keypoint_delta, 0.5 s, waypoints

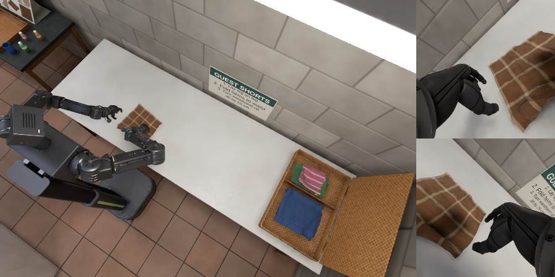R -401 1476 585, -3 100 2, 53 0 85, 35, tips 12 7 105, 13 72 105, 5 37 62, -8 34 56, -18 33 50. L -598 1476 710, 4 100 -2, -53 0 -85, 34, tips 13 -8 104, 12 -72 105, 5 -36 62, -9 -34 55, -18 -33 49. Base. Camera 1583, 3 94 34, 100 -3 0

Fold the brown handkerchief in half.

R513532513505500514500499493t500505500i500495500m500500500r500500500l500500501 L532531526501501507502500496t500497500i501503500m500500501r500500500l501501501 B500500500
